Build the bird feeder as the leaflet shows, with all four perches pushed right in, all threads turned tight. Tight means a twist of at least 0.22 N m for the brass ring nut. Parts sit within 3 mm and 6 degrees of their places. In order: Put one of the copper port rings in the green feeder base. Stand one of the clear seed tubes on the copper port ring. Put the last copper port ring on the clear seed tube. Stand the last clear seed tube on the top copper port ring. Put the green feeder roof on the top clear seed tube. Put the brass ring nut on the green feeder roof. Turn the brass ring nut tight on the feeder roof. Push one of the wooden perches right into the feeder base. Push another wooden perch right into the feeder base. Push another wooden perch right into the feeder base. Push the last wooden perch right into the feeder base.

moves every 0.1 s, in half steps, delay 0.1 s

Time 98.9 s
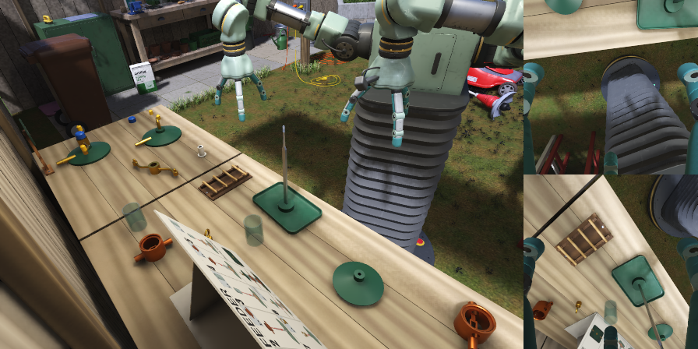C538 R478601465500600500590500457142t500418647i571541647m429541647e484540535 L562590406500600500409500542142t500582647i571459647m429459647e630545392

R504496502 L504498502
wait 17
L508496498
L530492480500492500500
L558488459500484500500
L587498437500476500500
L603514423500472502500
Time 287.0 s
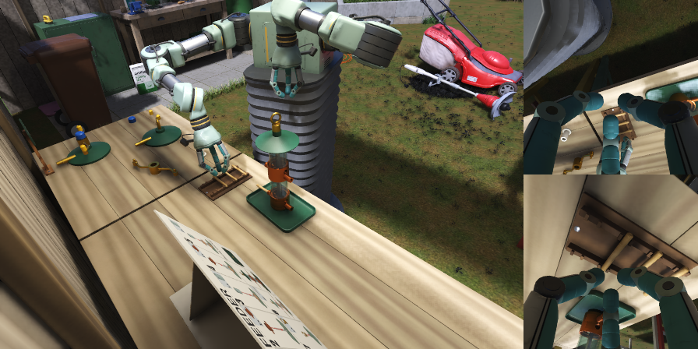C538 R454652453523594474574500567017t500484647i514509647m486509646e402582526 L514604487500600500579500438019t500517647i516491647m485491646e564558441

hold
R500522504
R498544506
R498556506502500500500
R498548504
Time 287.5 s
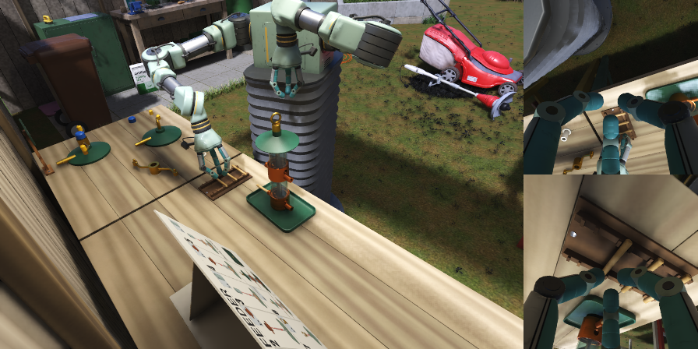C538 R454657453523594474574500567017t500484647i514509647m486509646e402584526 L514604487500600500579500439019t500517647i516491647m485491646e564558441

R500530502
hold
Ri501500500
R502500504t500505500i498498501m503498501
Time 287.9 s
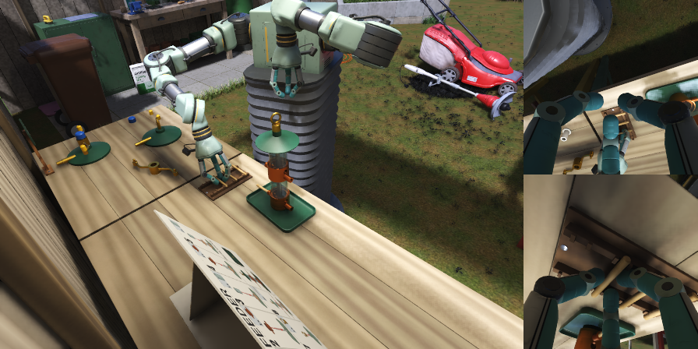C538 R453662453523594475574500567016t500484647i512508646m486509646e403588526 L514604487500600500579500439019t500517647i516491647m485491646e564558441

Rt500506500i498497501
Rt500506500i498497501m504497500
Rt500500499i501500500m505497499
Rt500504498i499498499m502498499
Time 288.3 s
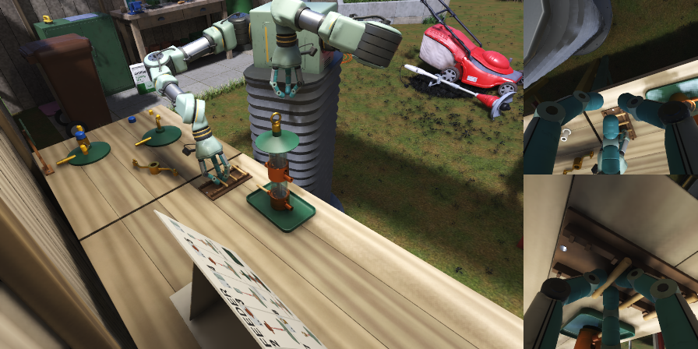C538 R453662453523594475574500567010t500487648i510507647m489507647e403588526 L514604487500600500579500438019t500517647i516491647m485491646e564558441

Rt500507497i494495497m505497497
Rt500511496i491493495m508495495
Rt500512494i490492493m509494494
Ri492492494m506494496
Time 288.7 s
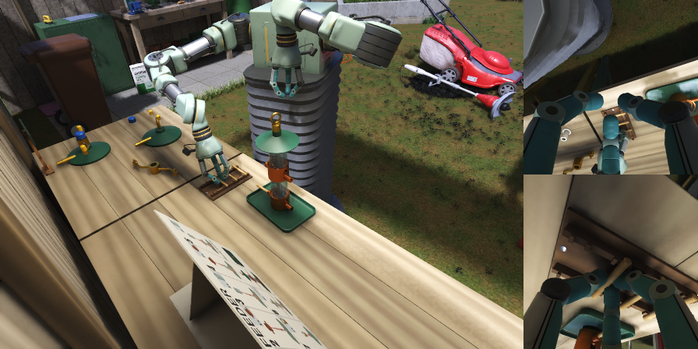C538 R453662453523594475574500567005t500488647i507507646m493506645e403588526 L514604487500600500579500439019t500517647i516491647m485491646e564558441

hold
Rt500511495i494492496m504494497
hold
hold
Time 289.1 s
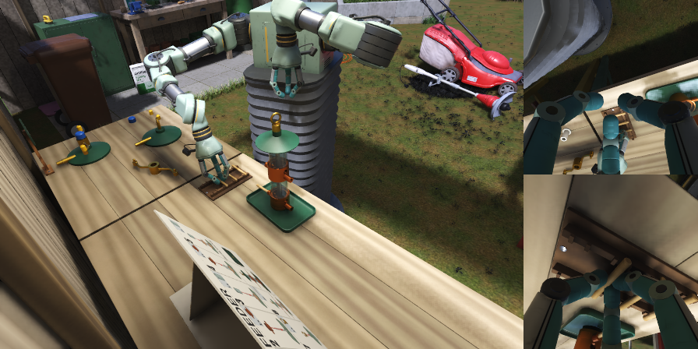C538 R453662453523594475574500567004t500488647i507507645m493505645e403588526 L514604487500600500579500439019t500517647i516491647m485491646e564558441

R504460502i495491495
R510424502
R530392502498502500500t500512494i495490495m503494498
R552386505
